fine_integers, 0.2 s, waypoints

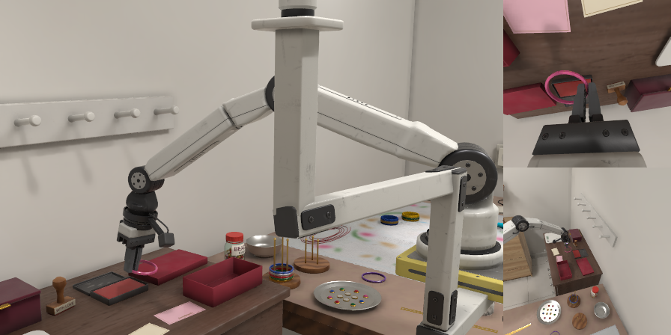R 692 233 921, 16 12 -98, -6 99 11, 4. Camera -156 858 1324, 63 -75 -19, -77 -64 0
69218,23273,92104,-719,29678,1708,433

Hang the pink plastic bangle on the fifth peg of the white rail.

69598,22222,96949,-986,28070,2459,546
